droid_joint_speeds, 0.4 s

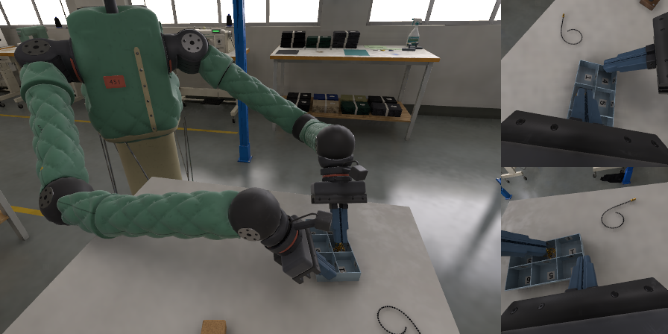R joints 62 -3 -54 63 -120 64 -19, 948 311 33, 25 63 -73, 93 -37 0, 0. L joints 38 47 -27 101 -127 73 7, 891 381 43, 59 -23 -77, -37 -93 0, 3. Torso joints 591. Camera 1220 52 495, -79 30 -53, 37 93 -3

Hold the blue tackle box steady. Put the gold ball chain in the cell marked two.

[0.00, 0.00, 0.00, 0.00, 0.00, 0.00, 0.00, 1.00, -0.02, 0.00, 0.00, -0.01, -0.01, -0.02, -0.01, 0.95, 0.000]
